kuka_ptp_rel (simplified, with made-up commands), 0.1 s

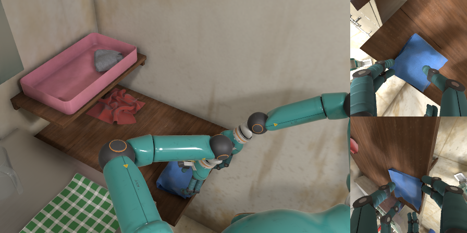R joints 111 60 -109 104 -70 21 3, 531 -51 882, 22 59 -78, -58 -56 -59, 55, tips 0 -37 145, 12 35 147, -12 36 146. L joints 103 35 -84 107 -108 100 85, 455 59 886, 28 32 -90, 95 -20 23, 58, tips 0 38 145, 12 -37 146, -12 -37 146. Torso joints 444. Base. Camera -221 311 1848, 70 -22 -68, -28 -96 2

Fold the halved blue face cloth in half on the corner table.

R: PTP_REL {A1 -1.52, A2 0.10, A3 1.33, A4 0.19, A5 1.03, A6 -0.25, A7 -1.79}
R: GRIP(55.6)
L: PTP_REL {A1 2.13, A2 -1.95, A3 -3.06, A4 -0.74, A5 1.17, A6 -0.26, A7 8.28}
L: GRIP(58.2)
